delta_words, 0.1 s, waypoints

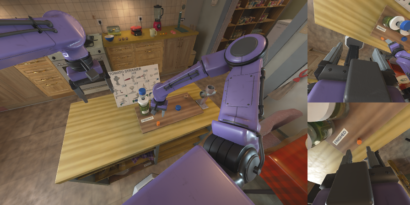R 34 569 391, 0 100 0, 98 0 -21, 46. L -224 293 300, 0 100 0, 84 0 54, 94. Base. Camera 718, 0 76 65, 100 0 0

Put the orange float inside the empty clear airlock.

R down 80 near 8 tipaway 0 L right 1 down 1 B499500500
